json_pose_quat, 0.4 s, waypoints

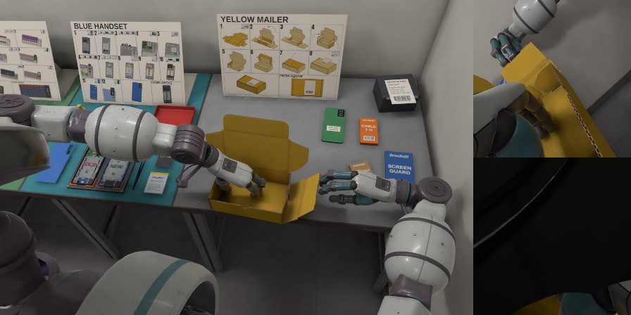R 596 -358 73, 0 80 -60, -2 60 80, 31, tips 21 33 153, 30 83 155, 6 86 154. L 576 -98 24, 18 0 -98, -6 100 -1, 58, tips 21 -18 153, 30 -96 155, 6 -98 155. Base. Camera 22 -358 986, 55 26 -79, 30 -95 -10
{"right": {"position": [0.596, -0.358, 0.073], "rotation": [0.003, -0.008, 0.893, 0.450], "gripper": 0.031, "thumb": [0.021, 0.033, 0.153], "index": [0.030, 0.083, 0.155], "middle": [0.006, 0.086, 0.154]}, "left": {"position": [0.576, -0.098, 0.024], "rotation": [0.089, -0.032, 0.995, -0.005], "gripper": 0.058, "thumb": [0.021, -0.018, 0.153], "index": [0.030, -0.096, 0.155], "middle": [0.006, -0.098, 0.155]}, "base": [0.000, 0.000, 0.000]}

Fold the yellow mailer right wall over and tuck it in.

{"right": {"position": [0.596, -0.304, 0.089], "rotation": [-0.003, -0.011, 0.896, 0.444], "gripper": 0.037, "thumb": [0.021, 0.031, 0.153], "index": [0.030, 0.085, 0.155], "middle": [0.005, 0.087, 0.155]}, "left": {"position": [0.576, -0.097, 0.011], "rotation": [0.087, -0.033, 0.996, 0.000], "gripper": 0.066, "thumb": [0.023, -0.016, 0.154], "index": [0.032, -0.106, 0.156]}, "base": [0.000, 0.000, 0.001]}
